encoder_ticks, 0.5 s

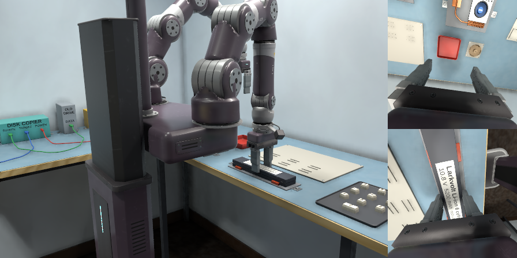R joints -20 30 33 116 -4 0 -67, 321 -92 26, 1 0 -100, -100 -2 -1, 46. L joints 6 27 13 84 0 56 -6, 502 235 236, 0 0 -100, 0 100 0, 94. Torso joints 725. Base. Camera -461 -868 431, 54 81 -24, 83 -56 -3
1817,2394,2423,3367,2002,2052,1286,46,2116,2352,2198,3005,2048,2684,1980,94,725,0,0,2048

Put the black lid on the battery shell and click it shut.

1819,2391,2466,3330,2002,2049,1285,37,2115,2366,2178,3013,2048,2684,1981,94,725,0,0,2048
